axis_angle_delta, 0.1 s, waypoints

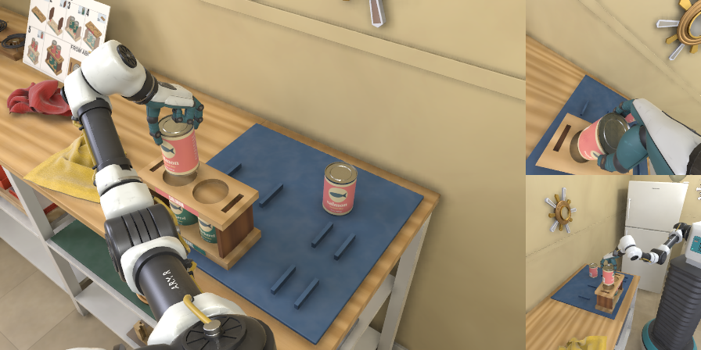R 643 -249 286, 0 1 -100, 38 -92 -1, 68, tips 15 6 125, 24 89 126, 6 89 125, -10 43 56, -22 42 51. Base. Camera -184 -160 894, 70 -23 -68, -34 -94 -3

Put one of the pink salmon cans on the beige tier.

position: 0.3 0.9 -1.5; rotation: 0.24 -0.28 -0.93 0.8; gripper: 5.3; thumb: 0.2 3.1 -0.4; index: -0.2 -1.6 0.0; middle: 0.1 -1.4 -0.2; ring: 0.0 0.0 0.0; little: 0.1 -0.1 0.0
base: 0.0 0.0 0.0
